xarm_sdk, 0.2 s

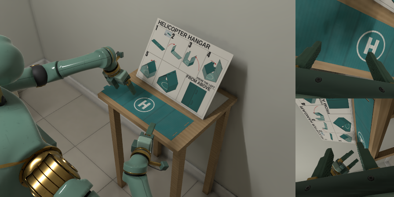R 522 -173 94, 87 47 -14, -15 -1 -99, 49. L 647 109 60, 34 -14 -93, 10 -98 18, 92. Base. Camera -66 -723 1008, 53 51 -68, 69 -72 -1
right.set_servo_cartesian([521.8, -173.0, 94.4, -98.0, 3.4, -62.4])
right.set_gripper_position(375)
left.set_servo_cartesian([647.1, 108.5, 60.2, 169.0, -18.3, 9.4])
left.set_gripper_position(711)
base.move(0.0, 0.0, 0.0)

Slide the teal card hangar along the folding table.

right.set_servo_cartesian([511.2, -180.2, 38.7, -107.3, -3.1, -70.0])
right.set_gripper_position(337)
left.set_servo_cartesian([673.1, 58.0, 48.5, 175.5, -21.4, -5.3])
left.set_gripper_position(680)
